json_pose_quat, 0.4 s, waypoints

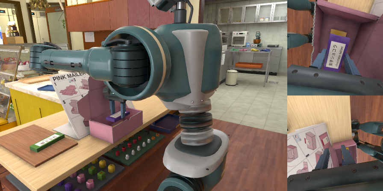R 389 -207 220, -1 7 -100, -100 -4 1, 35. L 339 -24 82, 0 0 -100, 100 3 0, 50. Base. Camera -259 599 430, 56 -78 -29, -81 -58 -2
{"right": {"position": [0.389, -0.207, 0.220], "rotation": [0.020, -0.719, 0.694, 0.027], "gripper": 0.035}, "left": {"position": [0.339, -0.024, 0.082], "rotation": [0.000, -0.697, -0.717, -0.002], "gripper": 0.050}, "base": [0.000, 0.000, 0.000]}

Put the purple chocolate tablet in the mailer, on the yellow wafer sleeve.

{"right": {"position": [0.390, -0.207, 0.220]}, "left": {"position": [0.338, -0.024, 0.033], "rotation": [0.000, -0.697, -0.717, -0.003], "gripper": 0.062}}
